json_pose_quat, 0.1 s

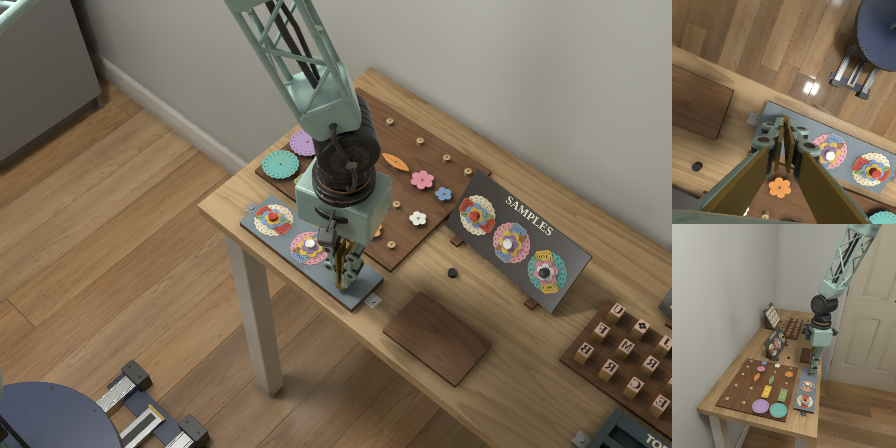R 605 -427 55, 0 0 -100, -26 97 0, 3. Base. Camera 75 -903 1185, 43 40 -81, 67 -74 -1
{"arm": {"position": [0.605, -0.427, 0.055], "rotation": [0.000, -0.131, 0.991, 0.002], "gripper": 0.003}, "base": [0.000, 0.000, 0.000]}

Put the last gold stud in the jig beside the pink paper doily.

{"arm": {"position": [0.616, -0.425, 0.055], "rotation": [0.001, -0.130, 0.991, 0.003], "gripper": 0.000}}
